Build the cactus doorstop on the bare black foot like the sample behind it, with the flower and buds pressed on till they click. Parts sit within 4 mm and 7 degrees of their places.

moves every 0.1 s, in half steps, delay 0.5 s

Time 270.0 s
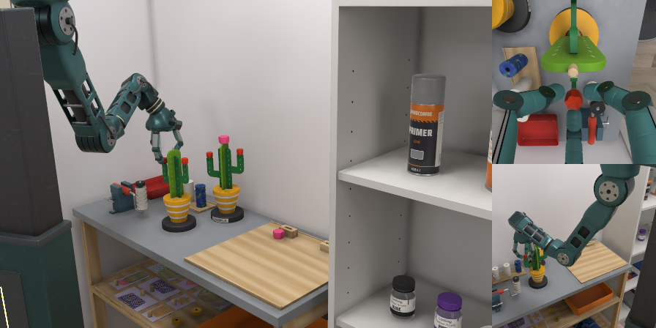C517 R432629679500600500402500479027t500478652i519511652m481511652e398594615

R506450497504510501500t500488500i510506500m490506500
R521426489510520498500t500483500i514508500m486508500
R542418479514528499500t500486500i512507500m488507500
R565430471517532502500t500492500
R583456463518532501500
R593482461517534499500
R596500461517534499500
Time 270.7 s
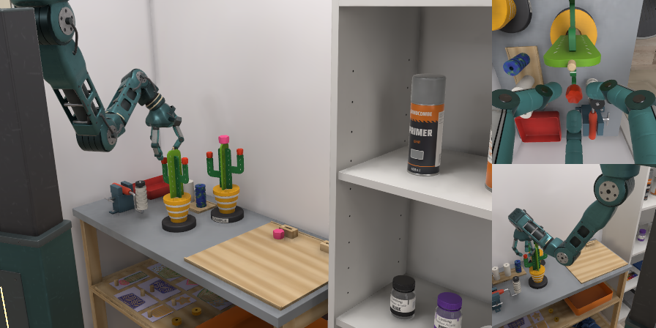C517 R432624679499600502402500482036t500473652i523513652m477513652e399593616

R593514464518534501500
R589522465520534499500
R588526467518534498500
R585530467518532498500
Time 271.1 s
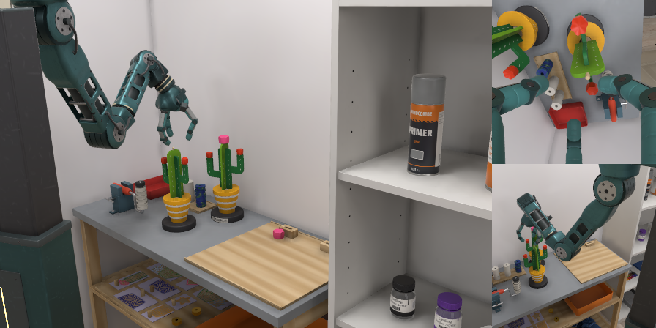C517 R445610673501599514400501504063t500460652i534520652m466520652e405592617

R585534467520532499500
R584536466521534498500
R585538464521534498500
R582540464520534499500
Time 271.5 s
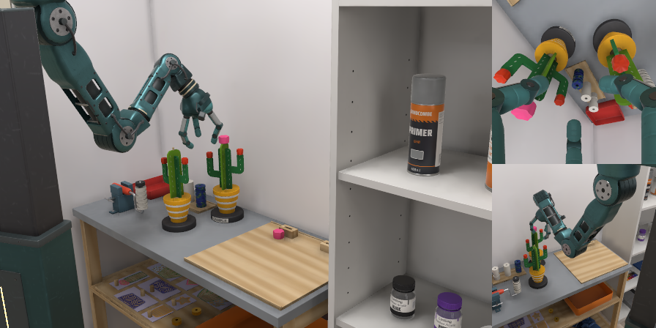C517 R465612666506596527404498529064t500460652i535520652m465520652e412592611

R581544460520534499500
R579546459520534496500
R576552456520534496500
R575556455521534498500
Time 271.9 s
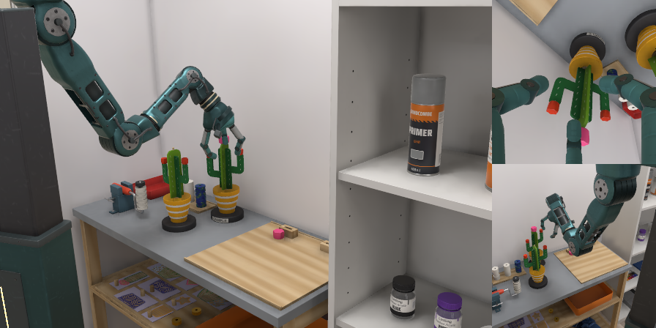C517 R483619659514592538414492550064t500460652i535520652m465520652e417593605

R566568452521532498500
R558580452518532498500
R542592460517530499500
R529596472513526501500
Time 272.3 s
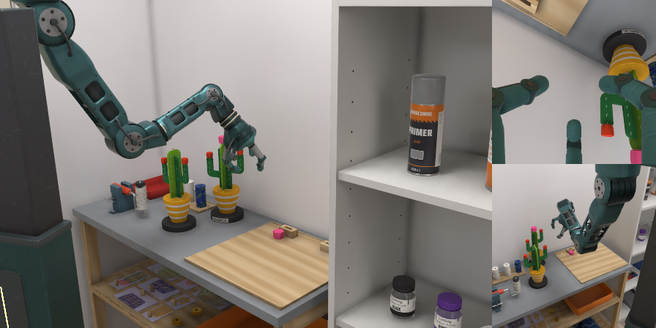C517 R501628651525585546429483568064t500460652i535520652m465520652e422593600

R514582485507518501500
R504560496503512500500
R500532500500506500500
hold
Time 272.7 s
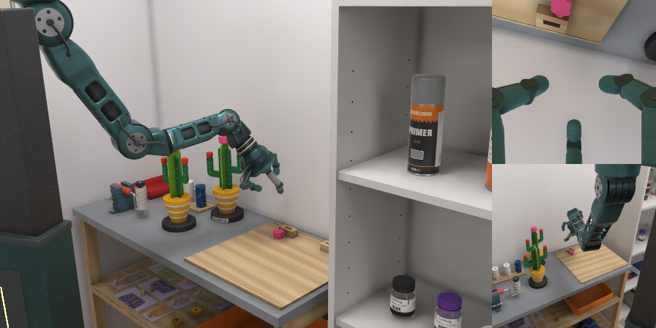C517 R516643641537577551447473580064t500460652i535520652m465520652e426592596

hold
hold
hold
hold
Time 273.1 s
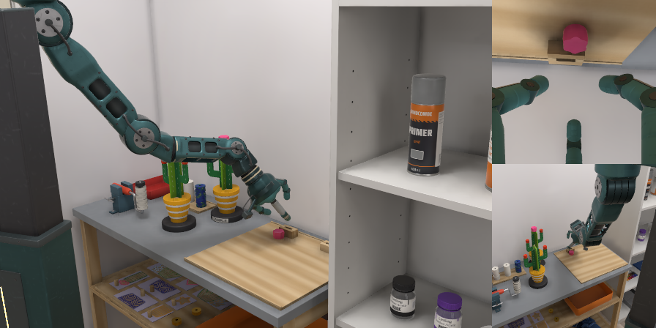C517 R521660637544574551459466585064t500460652i535520652m465520652e431589597

R499510499e500510500
R499524499e500524500
R500534500e500536500
R501530501e500534500
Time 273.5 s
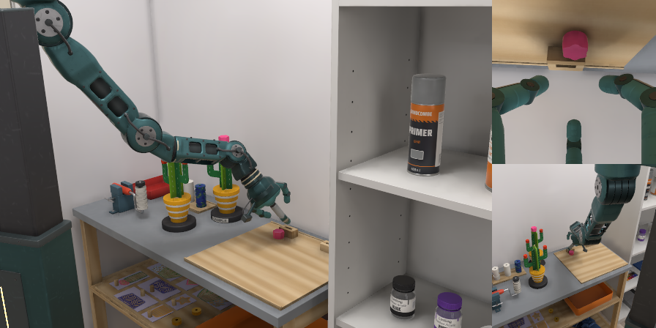C517 R520661637545574550459467585064t500460652i535520652m465520652e432588598

R501518501e500522500
hold
hold
R496512499501502501500t500501500i499500500m501500500
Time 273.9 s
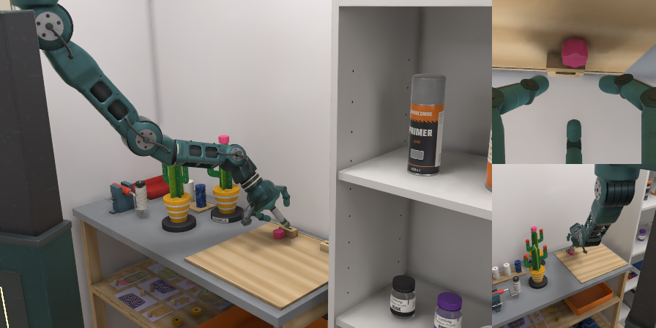C517 R520664637544574550459467585064t500460652i535520652m465520652e432590598

R496526499t500506500i495497500m505497500
R497532500t500512500i490494500m510494500
R500530500t500512500i490494500m510494500
R501518501t500512500i490494500m510494500
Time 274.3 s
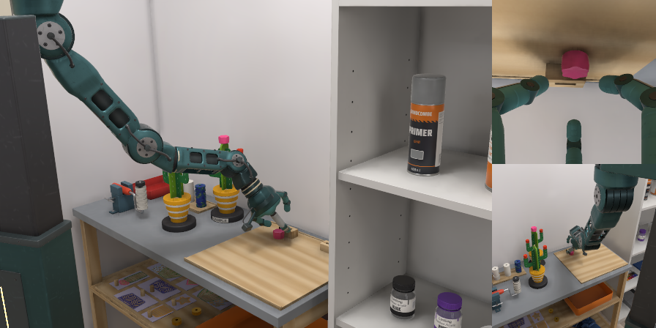C517 R520668638544574550459467585064t500460652i535520652m465520652e432595598

Ri493496500m507496500
Rt500503499i495497499m504497499
Rt500505497i492495496m507496497
Rt500506497i491495495m507496496
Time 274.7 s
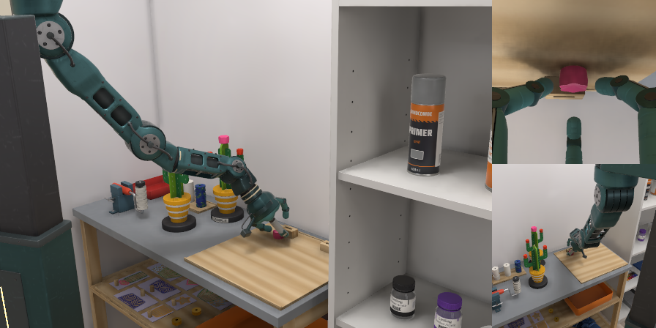C517 R520673637544574550460466585049t500468652i529517652m471517652e434594598

Rt500508497i490494496m507496497
Ri492495497
Rt500508498
hold
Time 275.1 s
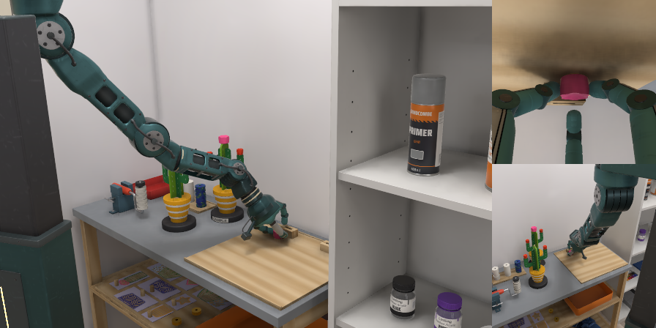C517 R520674637544574550460466585034t500474652i523513653m479512652e436592599

hold
R500476500
R499448501500498500500
R492420509500490500500
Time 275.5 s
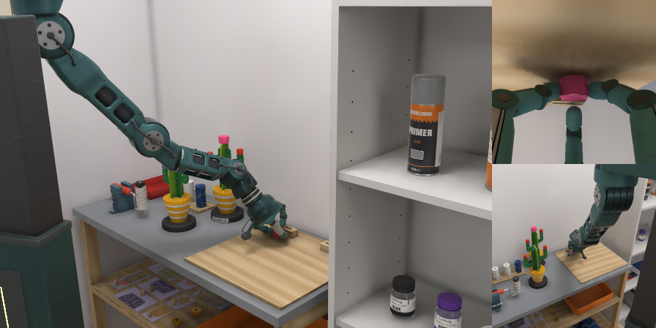C517 R520674638544574550460466585027t500475652i522513652m486508648e436592599

R481404518500482500500
R469398528500478500500
R456404536500476500500
R444412540500474500500
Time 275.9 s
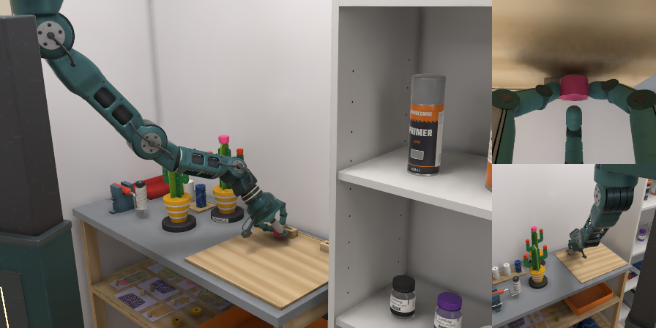C517 R520671637544574550460466585027t500475652i522513652m487508648e434593599

R431420542500474500500
R424428541500472500500
R418432539500472500500
R414436537500472500500
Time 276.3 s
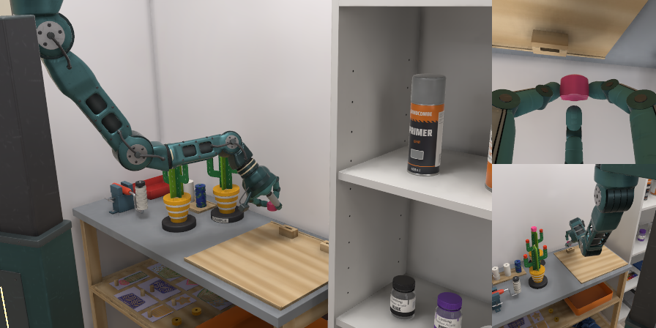C517 R515651642538574555450466580027t500476652i522513652m487508648e426599595

R409442536500472500500
R409444536500472500500
R408446535500472500500
R405448535500474500500
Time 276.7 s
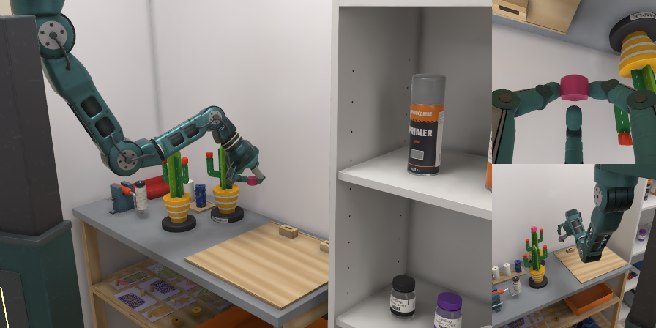C517 R499635650526575561435467569027t500476652i522513652m487507648e419602595

R401454534500474503500
R401456534500474503500
R401460534500476500500
R404468533500478500500
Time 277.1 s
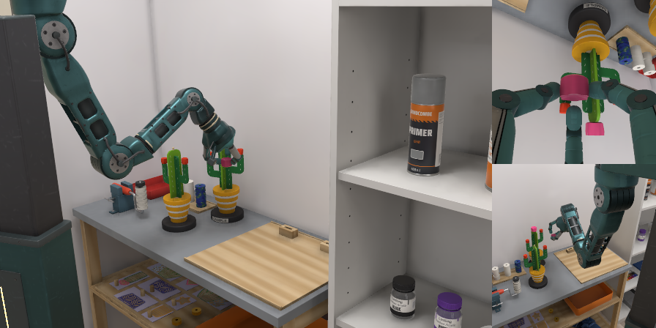C517 R480622658514575564423468555027t500476652i522513652m487508648e412605595

R412478530501480501500
R439496522501486501500
R465510511499490501500
R486510506
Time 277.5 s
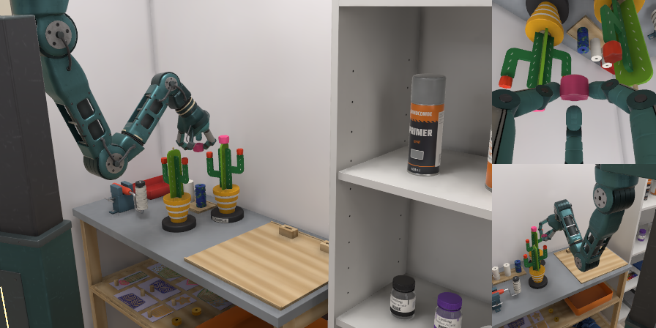C517 R458612664502575566414468540027t500476652i522513652m487507648e408605597

hold
hold
hold
hold
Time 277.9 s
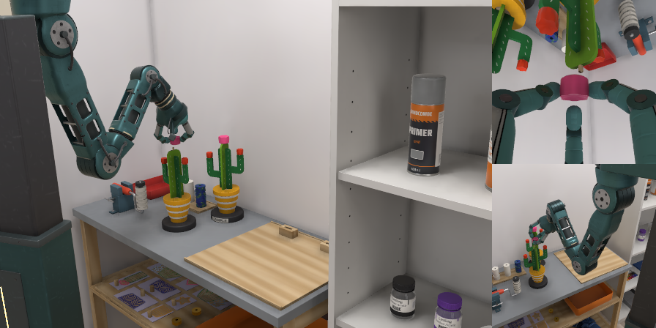C517 R442609670494575565410468529027t500476652i522513652m487508648e403606598

hold
R500504500503500500500
R499510499
R499512499501500499500
R499510499
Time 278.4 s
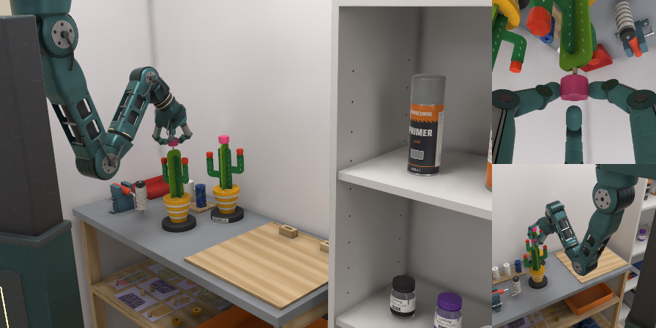C517 R441610670493576565410467528027t500476652i522513652m487508648e402606598

R500506500
hold
hold
hold
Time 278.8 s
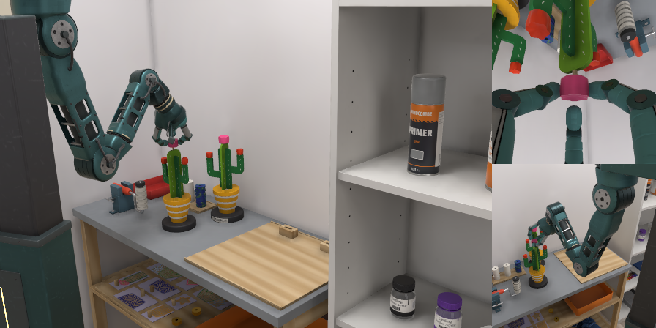C517 R441611670493575566410467527027t500476652i522513652m487507648e401607597

R500504500t500510496i488492495m503498499
R500508500t500511496i488492495
R500510500t500512495i487491494m504498498
R500512500i487491495
R500514500
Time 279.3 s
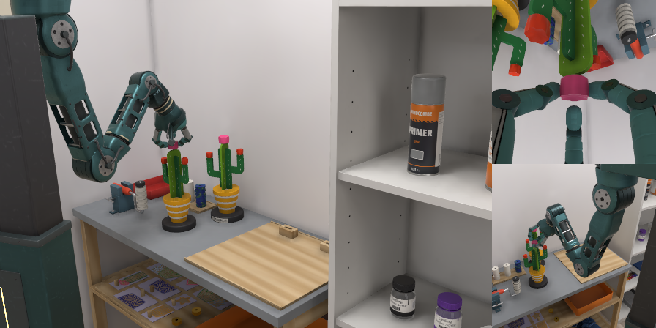C517 R441613670493575566409468527027t500476652i522513652m487507648e401607596

R500516500
R499514501
R499512501
hold
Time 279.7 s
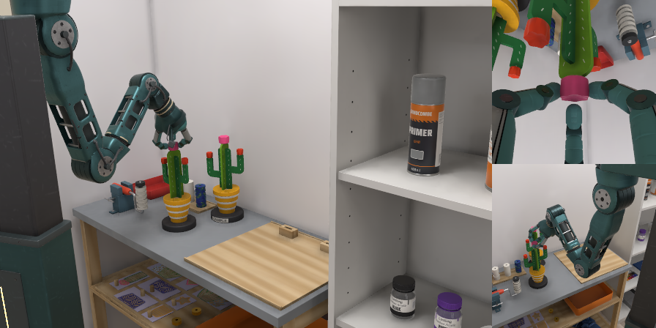C517 R441614670493575566409468527023t500476652i522513652m490506647e400607595

Rt500509497i487492494m503498499
hold
hold
R500504500t500504498i494496497m503499499
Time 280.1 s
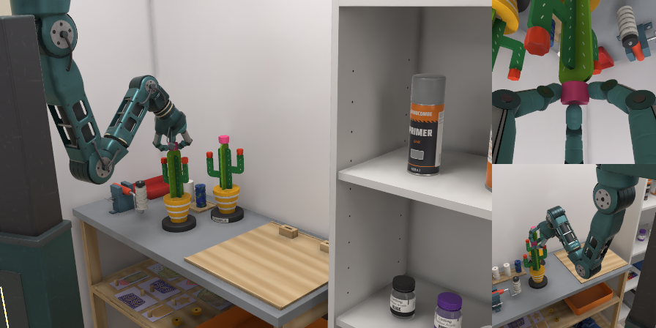C517 R441615670493574566409468527022t500478651i521512652m490506647e400608594

R500500500t500500499i500500501m501500500
R500498500t500499500i501501500m499500500
Rt500499500i501501500m498501500
Rt500498500i502501499m497502500
R500496500t500497499i502501499m497502500
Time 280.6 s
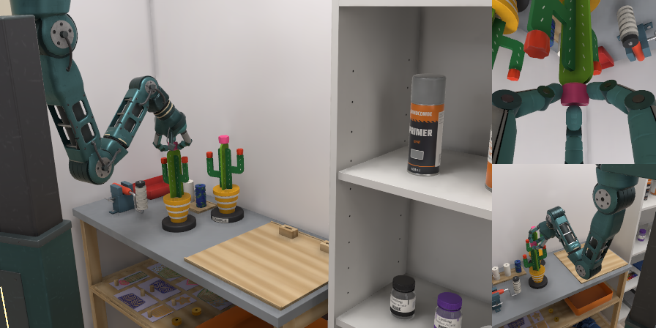C517 R441615670493574567409468527023t500478652i521512652m488507647e399608594

R501486499t500491500i507504500m489506503
R503474494m487507504
R506474476t500493501m488507504
R515478454t500497501m492505503
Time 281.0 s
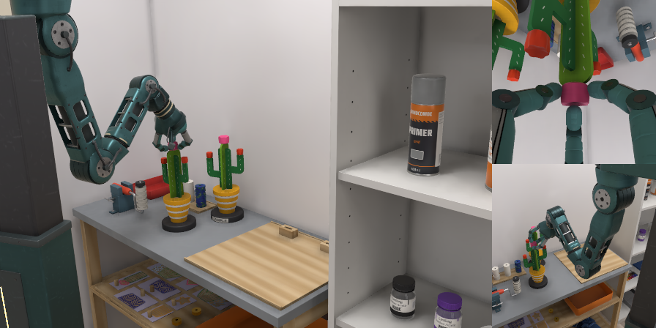C517 R441615670493575566409468527026t500476652i523513653m488507647e400608594

R533480435
R552480426501500499500m497502501
R561488423
R558496426500500500500
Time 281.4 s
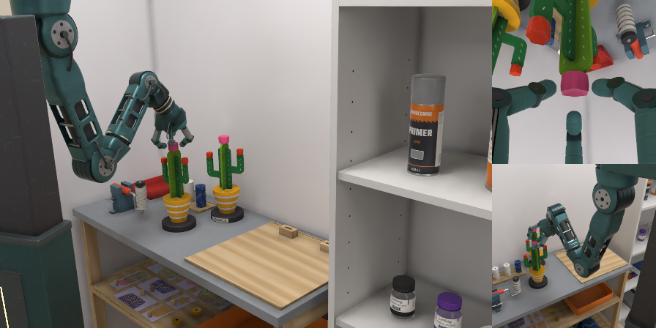C517 R441612669493575566409468527044t500468652i528516652m477513650e401607596

R542506440
R524512457
R508510477
R501504493
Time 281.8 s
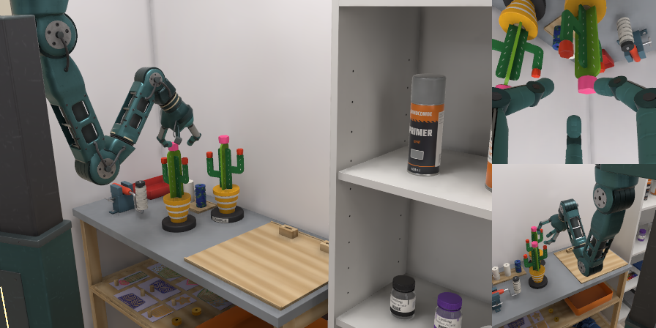C517 R449607655494574567409468527051t500466652i530517653m471517652e403607592

hold
hold
hold
hold
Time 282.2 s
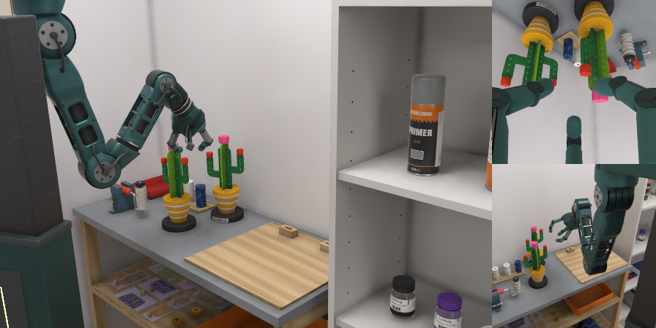C517 R457609644493574566409468527051t500466652i530517653m471517652e405608588

hold
hold
hold
hold
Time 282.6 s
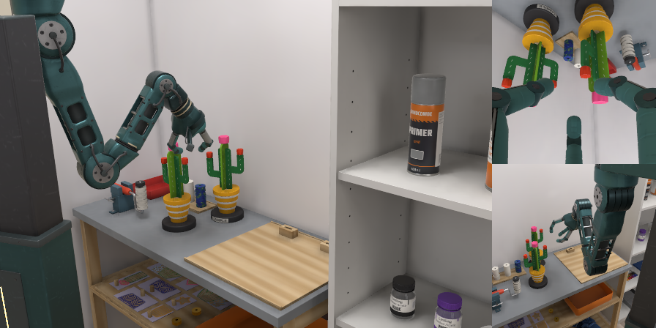C517 R457609643493575566409468527051t500466652i530517653m471517652e405608587

hold
hold
hold
hold
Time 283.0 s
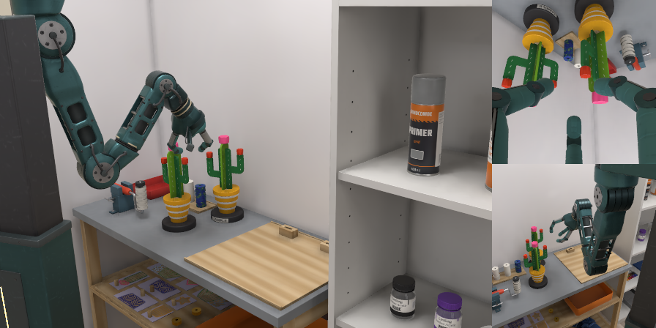C517 R457609643493575566409468527051t500466652i530517653m471517652e405608587

hold
hold
hold
hold
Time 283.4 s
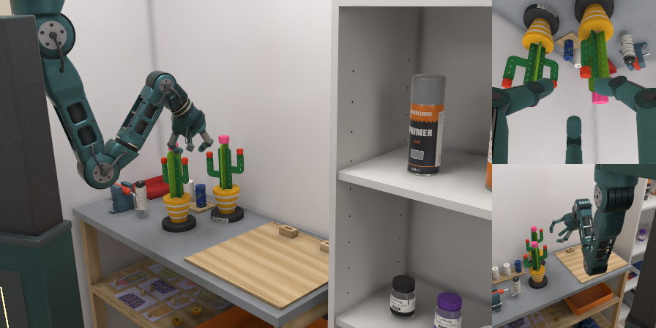C517 R457609643493575566409468527051t500466652i530517653m471517652e405608587

done
